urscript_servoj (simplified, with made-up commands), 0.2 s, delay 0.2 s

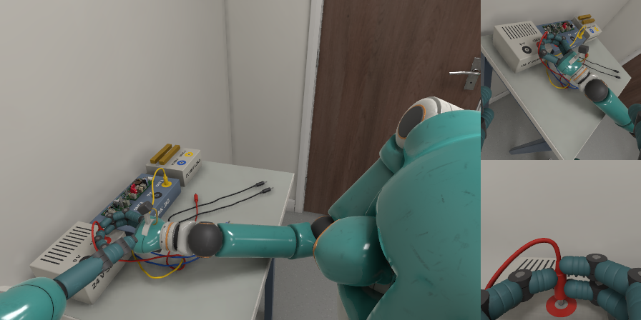R joints 33 4 -21 90 -40 -30 140, 650 -47 113, 99 16 1, 16 -99 0, 3, tips 0 -12 131, 12 7 131, -12 10 131. L joints 47 59 -3 114 -81 79 -74, 460 172 279, 32 -74 -59, -65 -63 43, 126, tips 0 75 145, 12 -74 147, -12 -74 147. Torso joints 480. Base. Camera 202 327 574, 27 -82 -51, -96 -29 -3
right: servoj([0.5773, 0.0739, -0.3741, 1.5706, -0.6979, -0.5196, 2.4352])
right: rq_move(249)
right: set_thumb([0.000, -0.012, 0.131])
right: set_index([0.012, 0.007, 0.131])
right: set_middle([-0.012, 0.010, 0.131])
left: servoj([0.8147, 1.0359, -0.0476, 1.9959, -1.4215, 1.3821, -1.2843])
left: rq_move(0)
left: set_thumb([0.000, 0.075, 0.145])
left: set_index([0.012, -0.074, 0.147])
left: set_middle([-0.012, -0.074, 0.147])
set_torso([0.480])
set_base([0.000, 0.000, 0.0000])

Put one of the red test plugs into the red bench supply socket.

right: servoj([0.5658, 0.0581, -0.3625, 1.5479, -0.7282, -0.4916, 2.4492])
right: rq_move(255)
right: set_thumb([0.000, 0.012, 0.110])
right: set_index([0.012, -0.013, 0.117])
right: set_middle([-0.012, -0.012, 0.117])
left: servoj([0.8165, 1.0361, -0.0472, 1.9947, -1.4210, 1.3827, -1.2846])
